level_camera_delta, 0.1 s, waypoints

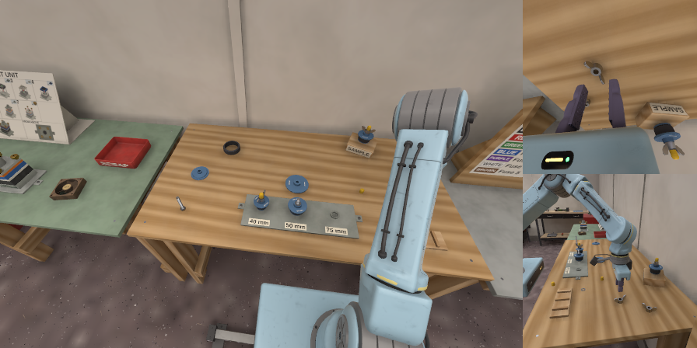R 519 583 505, -1 100 -1, -99 -1 13, 34. Base. Camera 654, 0 76 66, 100 0 0

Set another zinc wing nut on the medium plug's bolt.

R512514504500500500500 B500500500
